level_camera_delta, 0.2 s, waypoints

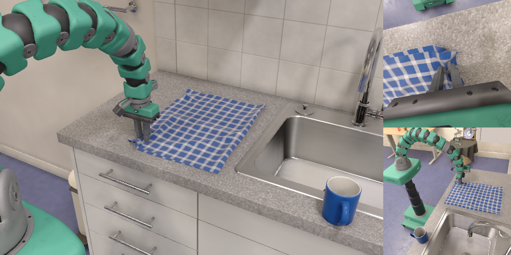R -161 699 1113, 2 100 2, -88 1 47, 17. Camera 713, 0 51 86, 100 1 0

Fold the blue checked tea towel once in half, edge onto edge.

R504500498499500499492
